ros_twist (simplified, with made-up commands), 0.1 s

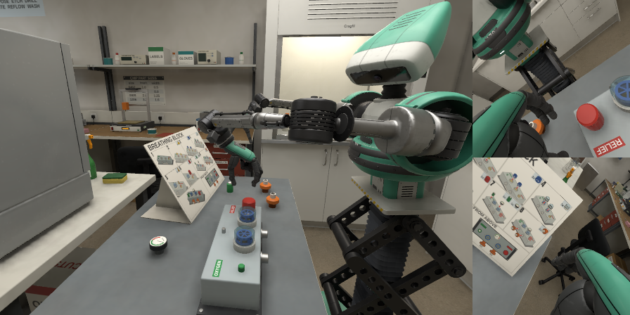R 544 -337 193, 0 0 -100, 100 0 0, 96, tips 15 -12 123, 21 106 124, 4 106 125, -13 107 122, -28 104 102. L 485 81 148, -2 -3 -100, 100 8 -2, 49, tips 17 -14 125, 24 -79 126, 6 -78 125, -10 -41 60, -22 -40 54. Base. Camera 433 799 438, 10 -95 -28, -99 -11 1

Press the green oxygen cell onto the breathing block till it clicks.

right_twist: {linear: {x: 0.000, y: 0.000, z: 0.000}, angular: {x: 0.00, y: 0.00, z: 0.00}}
right_gripper: {position: 0.096}
right_thumb: {thumb_x: 0.000, thumb_y: 0.000, thumb_z: 0.000}
right_index: {index_x: 0.000, index_y: 0.000, index_z: 0.000}
right_middle: {middle_x: 0.000, middle_y: 0.000, middle_z: 0.000}
right_ring: {ring_x: 0.000, ring_y: 0.000, ring_z: 0.000}
right_little: {little_x: 0.000, little_y: 0.000, little_z: 0.000}
left_twist: {linear: {x: 0.065, y: -0.184, z: -0.011}, angular: {x: 0.05, y: 0.04, z: 1.42}}
left_gripper: {position: 0.041}
left_thumb: {thumb_x: -0.001, thumb_y: -0.043, thumb_z: -0.005}
left_index: {index_x: -0.005, index_y: 0.022, index_z: -0.005}
left_middle: {middle_x: 0.000, middle_y: 0.016, middle_z: -0.005}
left_ring: {ring_x: 0.000, ring_y: -0.005, ring_z: 0.018}
left_little: {little_x: 0.000, little_y: 0.000, little_z: 0.000}
cmd_vel: {linear: {x: 0.000, y: 0.000}, angular: {z: 0.00}}
